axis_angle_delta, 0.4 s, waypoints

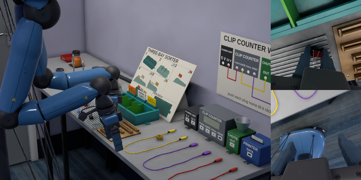R 303 -236 139, 21 0 -98, 0 -100 0, 94. L 440 218 22, 0 0 -100, -30 -96 0, 25. Base. Camera -109 -1547 851, 33 88 -35, 94 -35 0

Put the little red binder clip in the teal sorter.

left position: 0.0 0.0 0.6; gripper: 0.0
base: 0.0 0.0 0.0
